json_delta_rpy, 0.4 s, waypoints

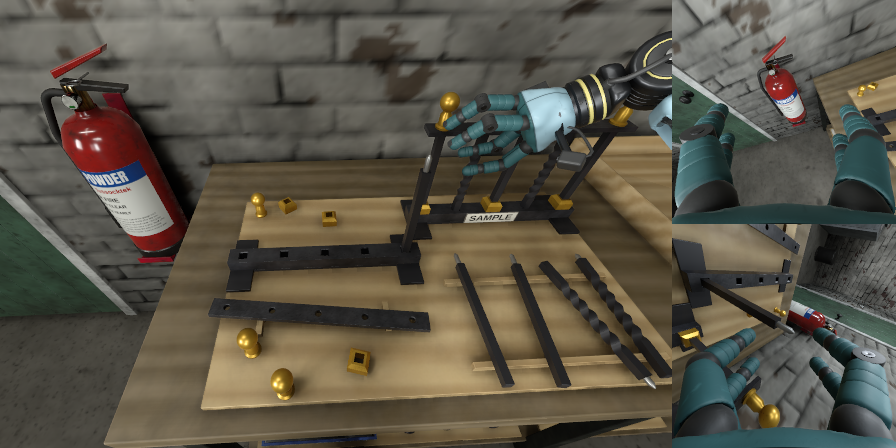R 525 -213 295, 18 82 -54, -22 57 79, 59, tips 19 -37 131, 19 38 131, -19 38 131, -19 -37 131. L 395 458 462, 86 6 -51, -14 -93 -35, 112, tips 19 66 131, 19 -66 131, -19 -66 131, -19 66 131. Base. Head -3 46. Camera 133 -3 548, 69 -3 -72, -4 -100 0

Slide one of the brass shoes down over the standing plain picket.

{"right": {"position": {"x": 19.6, "y": 45.3, "z": 36.6}, "rotation": {"roll": -30.3, "pitch": -27.2, "yaw": 25.0}, "thumb": {"thumb_x": 0.0, "thumb_y": -0.7, "thumb_z": -0.4}, "index": {"index_x": 0.0, "index_y": -0.2, "index_z": 0.0}, "middle": {"middle_x": 0.0, "middle_y": -0.1, "middle_z": 0.0}}, "left": {"position": {"x": 0.3, "y": 0.4, "z": -0.2}, "rotation": {"roll": 0.0, "pitch": -0.1, "yaw": 0.0}}}
